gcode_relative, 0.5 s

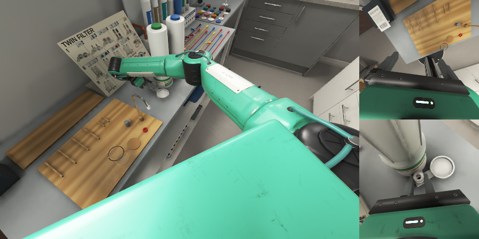R 723 -142 36, 3 -65 -76, -100 -6 1, 26. L 402 300 384, 0 0 -100, 0 -100 0, 110. Base. Head -25 57. Camera 118 -28 581, 49 -24 -84, -43 -90 0

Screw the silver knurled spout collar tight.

T1 G91 G1 X2.3 Y1.3 Z-1.2 A-0.1 B-0.1 C-16.6 S18.1
T2 G91 G1 X-0.2 Y-0.4 Z0.2
